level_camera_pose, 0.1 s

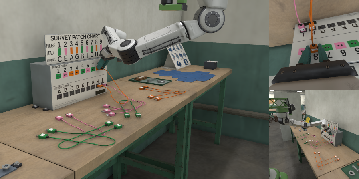R -200 262 1619, -50 82 30, -51 0 -86, 28. Base. Camera 449, 1 24 97, 100 -2 0
R450565655450582530449500414028 B500500500

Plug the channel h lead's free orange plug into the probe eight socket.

R450565655451582529449500414039
